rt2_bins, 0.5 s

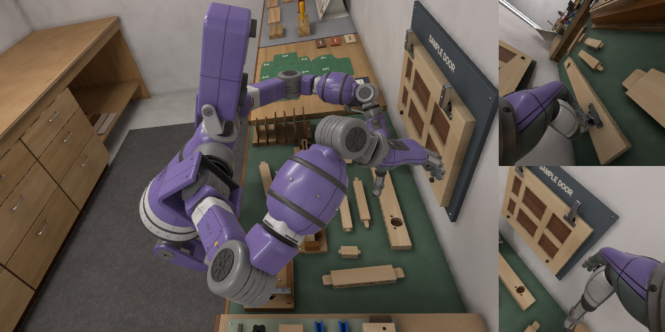R 535 -249 367, 19 2 -98, 93 31 18, 96, tips 15 -12 123, 21 106 124, 4 106 125, -13 107 122. L 604 204 40, 29 0 -96, 3 100 1, 2, tips 14 -36 123, 15 -62 125, 6 -45 63, -10 -43 56. Base. Camera 352 -750 908, -18 72 -67, 98 8 -19

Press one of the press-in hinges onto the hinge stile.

0 128 128 128 128 128 128 0 128 128 128 128 128 128 128 128 128 128 128 128 128 128 121 128 128 128 255 128 127 127 128 128 128 128 128 128 128 128 128 128 128 128
